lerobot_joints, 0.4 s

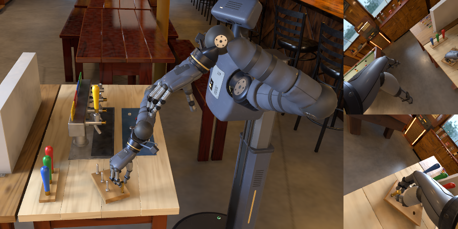R joints 54 -2 -81 77 22 -69 56, 515 163 71, 0 0 -100, 90 43 0, 10, tips 15 33 125, 24 59 126, 6 57 126, -10 41 66, -21 39 59. L joints 27 111 6 107 109 -80 18, 403 440 528, 0 0 -100, -100 0 0, 96, tips 15 12 123, 21 -106 124, 4 -106 125, -13 -107 122, -28 -104 102. Torso joints 769. Base. Camera 609 1285 969, -21 -86 -47, -98 20 6
{"right_j1.pos": 53.7, "right_j2.pos": -2.4, "right_j3.pos": -80.9, "right_j4.pos": 77.0, "right_j5.pos": 22.1, "right_j6.pos": -68.6, "right_j7.pos": 56.4, "right_grip.pos": 10, "right_thumb_x.pos": 14.9, "right_thumb_y.pos": 33.2, "right_thumb_z.pos": 124.7, "right_index_x.pos": 23.9, "right_index_y.pos": 58.9, "right_index_z.pos": 125.7, "right_middle_x.pos": 5.9, "right_middle_y.pos": 56.7, "right_middle_z.pos": 125.8, "right_ring_x.pos": -9.7, "right_ring_y.pos": 40.5, "right_ring_z.pos": 66.0, "right_little_x.pos": -21.5, "right_little_y.pos": 39.3, "right_little_z.pos": 59.4, "left_j1.pos": 27.4, "left_j2.pos": 110.9, "left_j3.pos": 6.0, "left_j4.pos": 106.9, "left_j5.pos": 108.7, "left_j6.pos": -80.2, "left_j7.pos": 18.2, "left_grip.pos": 100, "left_thumb_x.pos": 15.0, "left_thumb_y.pos": 12.0, "left_thumb_z.pos": 123.1, "left_index_x.pos": 21.1, "left_index_y.pos": -105.6, "left_index_z.pos": 124.2, "left_middle_x.pos": 4.0, "left_middle_y.pos": -106.2, "left_middle_z.pos": 125.3, "left_ring_x.pos": -12.6, "left_ring_y.pos": -106.9, "left_ring_z.pos": 121.5, "left_little_x.pos": -28.1, "left_little_y.pos": -104.4, "left_little_z.pos": 102.2, "t1.pos": 768.9, "forward.pos": 0.0, "left.pos": 0.0, "turn_left.pos": 0.0}

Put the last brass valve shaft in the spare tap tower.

{"right_j1.pos": 55.2, "right_j2.pos": -2.1, "right_j3.pos": -81.4, "right_j4.pos": 78.2, "right_j5.pos": 23.5, "right_j6.pos": -69.6, "right_j7.pos": 57.0, "right_grip.pos": 0, "right_thumb_x.pos": 16.9, "right_thumb_y.pos": 49.2, "right_thumb_z.pos": 119.5, "right_index_x.pos": 22.7, "right_index_y.pos": 52.7, "right_index_z.pos": 123.1, "right_middle_x.pos": 5.9, "right_middle_y.pos": 51.9, "right_middle_z.pos": 122.2, "right_ring_x.pos": -9.7, "right_ring_y.pos": 40.5, "right_ring_z.pos": 62.2, "right_little_x.pos": -20.5, "right_little_y.pos": 39.3, "right_little_z.pos": 56.4, "left_j1.pos": 27.6, "left_j2.pos": 110.7, "left_j3.pos": 5.7, "left_j4.pos": 107.1, "left_j5.pos": 108.5, "left_j6.pos": -80.2, "left_j7.pos": 18.3, "left_grip.pos": 100, "left_thumb_x.pos": 15.0, "left_thumb_y.pos": 12.0, "left_thumb_z.pos": 123.1, "left_index_x.pos": 21.1, "left_index_y.pos": -105.6, "left_index_z.pos": 124.2, "left_middle_x.pos": 4.0, "left_middle_y.pos": -106.2, "left_middle_z.pos": 125.3, "left_ring_x.pos": -12.6, "left_ring_y.pos": -106.9, "left_ring_z.pos": 121.5, "left_little_x.pos": -28.1, "left_little_y.pos": -104.4, "left_little_z.pos": 102.2, "t1.pos": 770.0, "forward.pos": 0.0, "left.pos": 0.0, "turn_left.pos": 0.0}
